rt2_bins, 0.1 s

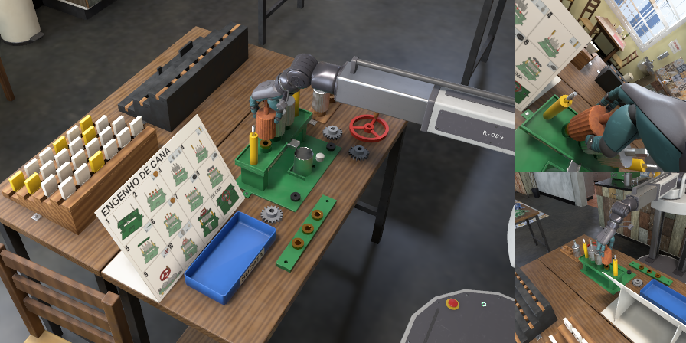R 842 37 230, 0 -13 -99, 100 -3 0, 48, tips 15 15 122, 24 78 123, 5 77 123, -8 29 65, -17 31 56. Base. Camera 215 1208 1324, 35 -62 -70, -87 -49 0

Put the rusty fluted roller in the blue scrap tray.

0 117 130 129 128 128 128 165 128 128 128 128 128 128 128 128 128 128 128 128 128 128 128 128 128 128
